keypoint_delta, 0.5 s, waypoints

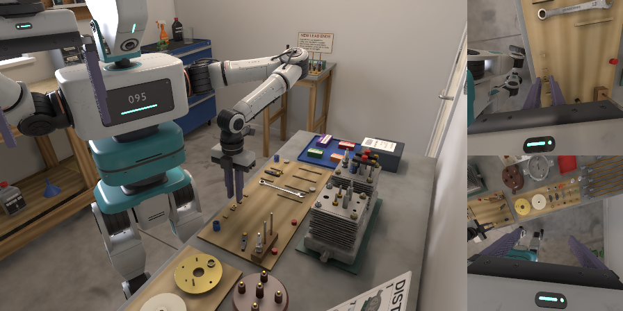R -289 192 448, 0 100 0, -84 0 -55, 128. L -23 597 777, 0 100 0, 84 0 -54, 21. Base. Camera 652, -2 50 87, 100 5 0

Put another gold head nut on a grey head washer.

L500532502502499504498499497
